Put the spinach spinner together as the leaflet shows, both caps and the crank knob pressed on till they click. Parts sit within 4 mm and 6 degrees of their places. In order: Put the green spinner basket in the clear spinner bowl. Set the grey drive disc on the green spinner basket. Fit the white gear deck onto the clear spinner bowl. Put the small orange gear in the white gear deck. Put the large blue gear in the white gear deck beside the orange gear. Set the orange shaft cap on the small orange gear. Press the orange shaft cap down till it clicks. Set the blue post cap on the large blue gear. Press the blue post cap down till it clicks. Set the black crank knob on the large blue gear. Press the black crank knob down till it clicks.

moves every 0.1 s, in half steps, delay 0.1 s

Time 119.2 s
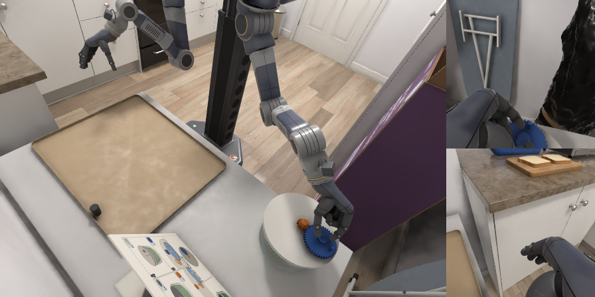C548 R401641461505586449400507501096t515488623i521606624m504606625r487607622l472604602e474650512 L587638310481576438402494521009t515471624i515435625m506457574r490460566l479461559e567634418

L501498504502500513500i501504500
L501498504503500509500
L499496504t500494498i501507498m500500498r500499498l500500498
Lt500499500i500501500m500499500r500499500l500501500
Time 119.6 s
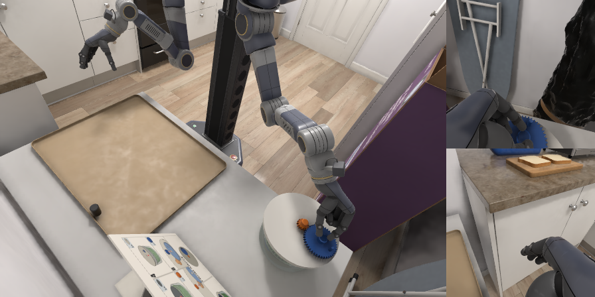C548 R401641461505586449400507501096t515488623i521606624m504606625r487607622l472604602e474650512 L587639310476576439403486521005t515468624i516439625m506457574r490460566l479461559e567633417

Lt500496499i500504499m500500499r500500499l500500499
Lt500501501i500499501m500500501r500500501l500500501
Lt500498501i500502501
Lt500498501r500500501
Lt500496500i500504500
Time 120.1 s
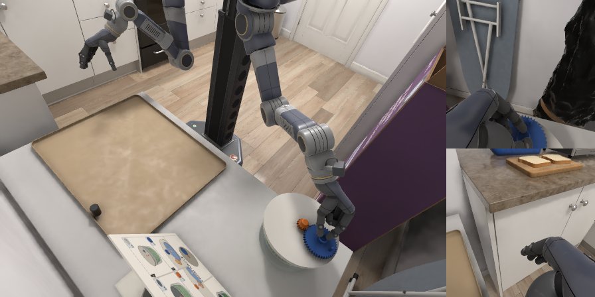C548 R401641461505586449400507501096t515488623i521606624m504606625r487607622l472604602e474650512 L586638310476576439403486521000t515465624i516442626m506457574r490459566l478461559e567633417

Lt500495500i501506500
Lt500495500
L499500502t500496500i501505500
L499504502t500496499i501505498
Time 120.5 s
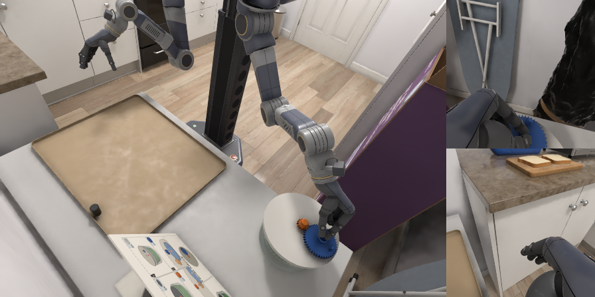C548 R401641461505586449400507501096t515488623i521606624m504606625r487607622l472604602e474650512 L586638310476576439403486521000t515460625i517447626m506457574r490460566l478461559e567633417

L501508504t500491497i501510496m500500498r500500498l501500498
L501508504t500495498i500505498m500500497r500500497
L499508504t500496499i500499500
L499512504t500496499m499500500r500500499
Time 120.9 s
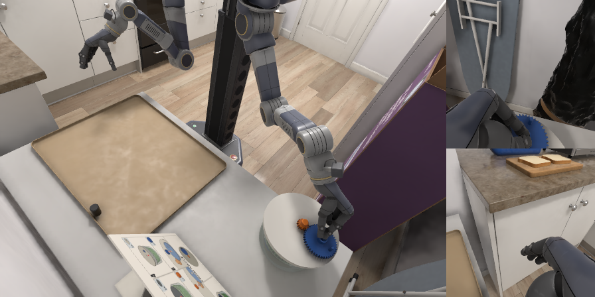C548 R401641461505586449400507501096t515488623i521606624m504606625r487607622l472604602e474650512 L587640310476576439403487521000t515462625i517451625m506457572r490460564l479461558e567634417

L499516504m500500502r500500501l500500501
L499520502r500500502e504502507
L498524501i499497501l500500502
L497528503t500494499i499497501m500500501
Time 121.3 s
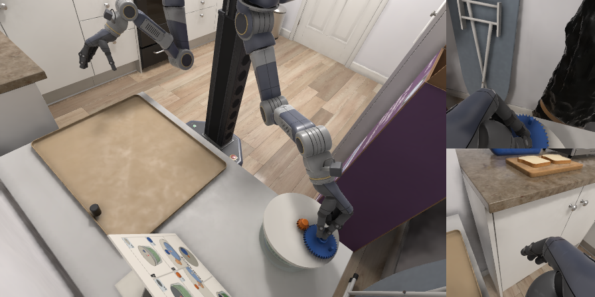C548 R401641462505586449400507501096t515488623i521606624m504606625r487607622l472604602e474650513 L587640310477575438403487521000t515463626i518452624m506457573r490460565l479461558e567634418

L497532503
L497538503
L497542503
L497546503
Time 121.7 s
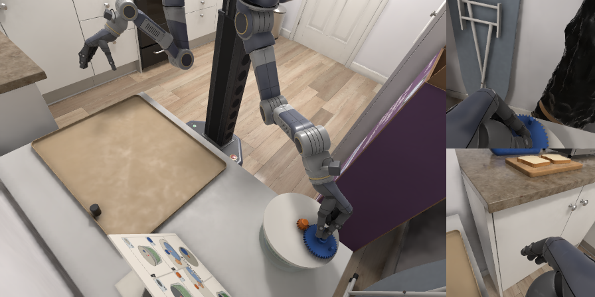C548 R400641462505586449400507501096t515488623i521606624m504606625r487607622l472604602e474650513 L587640310477574437403488522000t515463626i518452625m506457574r490460566l479461559e567635419

L497548503
L496552505
L494558505
L494562505
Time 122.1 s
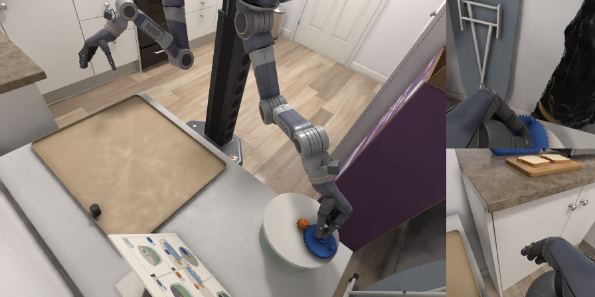C548 R400641462506586449400507501096t515488623i521606624m504606625r487607622l472604602e474650513 L587640310477573436403489522000t515463626i518453624m506457574r490460566l479461559e567635420

L503504497500500500500
L504504495502500501500
hold
L499508504t501493498i500501500
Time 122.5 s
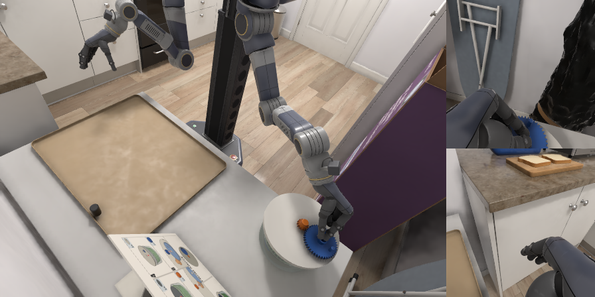C548 R401641461505586450400507501096t515488623i521606624m504606625r487607622l472604602e474650513 L587640309478573435403489522000t514462626i517451625m506457574r490460566l479461559e567636420

L499508504t501494498i500499500
Lt501490497i500504498m500500499l500500499
Lt501485495i501511496m500500497r500500497l500500497
L501502504t502484495l501500497
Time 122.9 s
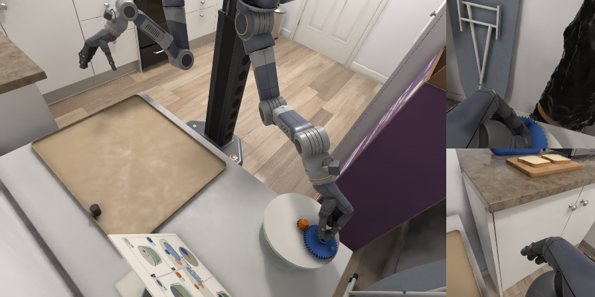C548 R401640461505586449400507501096t515488623i521606624m504606625r487607622l472604602e474650513 L587640310477573435403489522000t514460625i517450625m506457573r490460566l479461559e567636419

L500492506i502511496m500500497r500500497
L502480509t502493498i501503499m500500497r500500497l501499498
L501464511t501495498i500502499r500499498l500499499
L492454514498504499500t502490497i501507498m500500499r500499499
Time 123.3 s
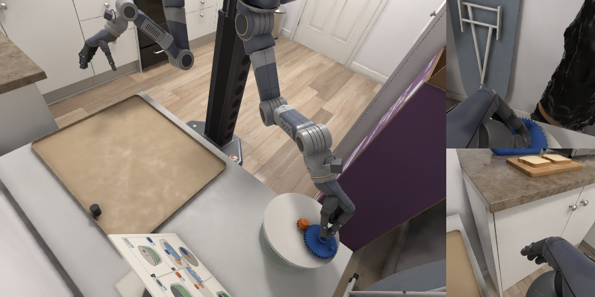C548 R401641461505586450400507501096t515488623i521606624m504606625r487607622l472604602e474650513 L587638311477573436403489522000t514459625i517449626m506457569r490460562l479460556e567635419

L476448518498508499500t502488496i501510496m500500499r500499499l500500499e509492497
L446464519498514501500t502493497i501505498m500500501r500500501l500500501
L418484517498522501500t501508500i499492501m500500503r500500502l500500502
L402498515498524501500t501519500i498480500m500500505r500499503l501502503
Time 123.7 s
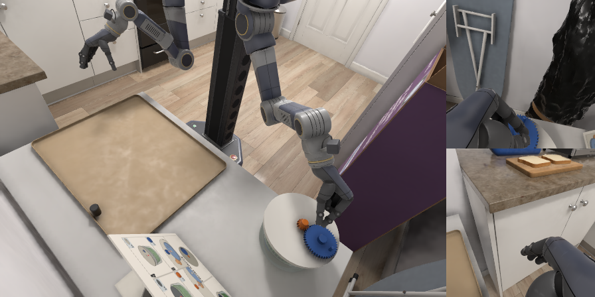C548 R401640461505586449400507501096t515488623i521606624m504606625r487607622l472604602e474650513 L579629314472572437405489530000t514459624i517448625m506457569r490459561l479460555e568635419

L398500513496524501500t501520500i498479500m500500505r500500503l501501503
L397502515496526501500m500500502l500500502e483516514
L399504516496526501500m500500501l500500501
L401510516496526501500i500498500r500501501l500500501
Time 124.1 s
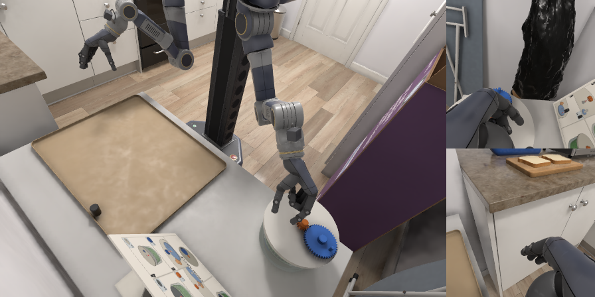C548 R401641461505586449400507501096t515488623i521606624m504606625r487607622l472604602e474650513 L556629317460570441413490548021t515478624i515428626m506457574r490459565l479461559e563639422

L402514515496528501500
L402520515495528503500
L402524515495530503500e485512516
L404526513496528501500e487510515
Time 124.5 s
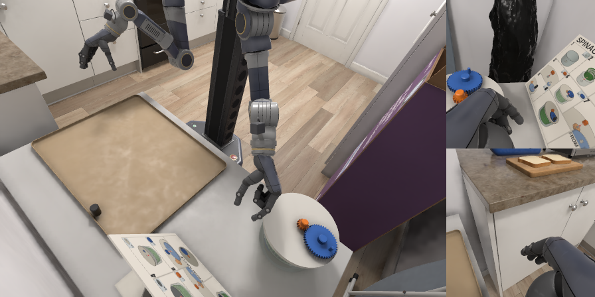C548 R401641461505586449400507501096t515488623i521606624m504606625r487607622l472604602e474650513 L533634320448568449425491565023t515480624i515427626m506457574r490460566l479461560e558643426

L406528514496526501500e484510512
L404530515498526501500e483510509
L404528515498526501500e484506506
L402528515496526501500e485504502
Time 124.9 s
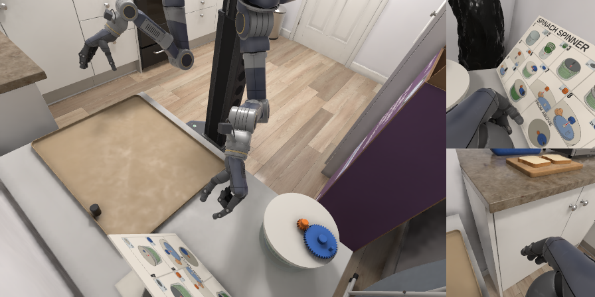C548 R401641461505586449400507501096t515488623i521606624m504606625r487607622l472604602e474650513 L511640324438567459440492579023t515480624i515427626m506457574r490460566l479461560e554645428

L402528513496526501500e486502498
L404528513496526501500e487500494
L404526513495524503500e486498490
L404528515495526503500
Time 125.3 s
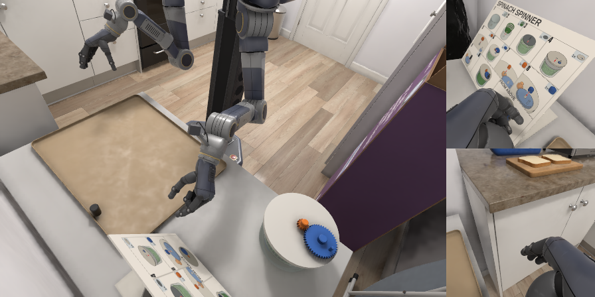C548 R401641461505586449400507501096t515488623i521606624m504606625r487607622l472604602e474650513 L486647327429565471459495591023t515480624i515427626m506457574r490460566l479461560e550645427

L404528513496526501500
L404528513496524501500
L404526513496524501500
L411526513498522501500
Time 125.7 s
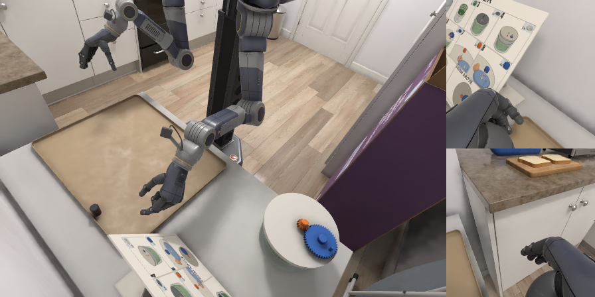C548 R401641461505586449400507501096t515488623i521606624m504606625r487607622l472604602e474650513 L467653330425564482475497597023t515480624i515427626m506457574r490460566l479461560e548644424

L419526511498520501500e482484470
L430524512498512501500e478486475
L440520511
L453516509
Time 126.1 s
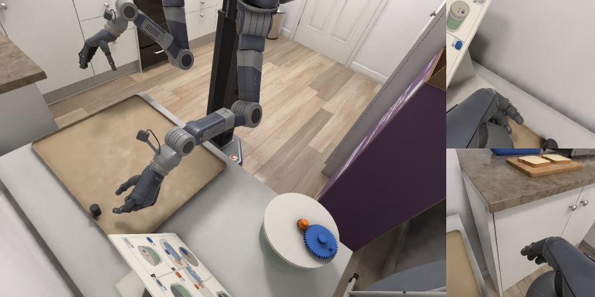C548 R401641461505586449400507501096t515488623i521606624m504606625r487607622l472604602e474650513 L450659333423563491487499599023t515480624i515427626m506457574r490460566l479461560e543641418

L467512507
L482506505
hold
hold
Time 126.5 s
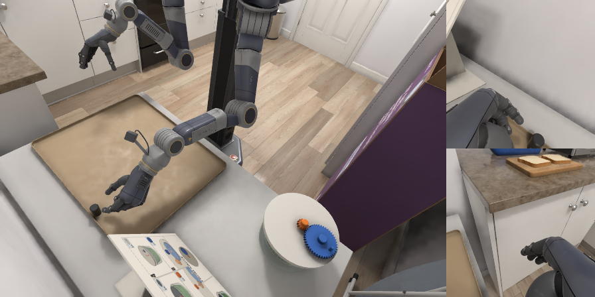C548 R401641461505586449400507501096t515488623i521606624m504606625r487607622l472604602e474650513 L443662334423563490486499599023t515480624i515427626m506457574r490460566l479461560e538641417

hold
hold
hold
L502498501
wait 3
L490508499498502499500
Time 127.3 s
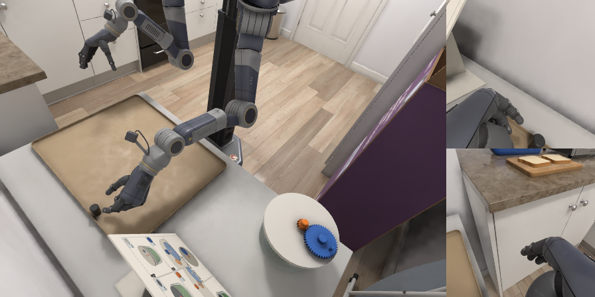C548 R401641461505586449400507501096t515488623i521606624m504606625r487607622l472604602e474650513 L444662333423563490486499599023t515480624i515427626m506457574r490460566l479461560e538641417

L480518498
L472526496498500499500
L468528495
L471524498
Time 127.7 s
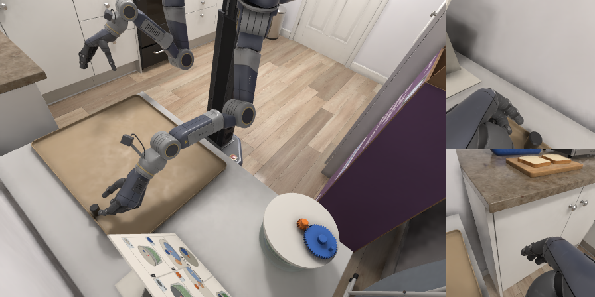C548 R401641461505586449400507501096t515488623i521606624m504606625r487607622l472604602e474650513 L440666333423563490487500599023t515480624i515427626m506457574r490460566l479461560e535640416

L481518501
L487512500
L490510499
hold
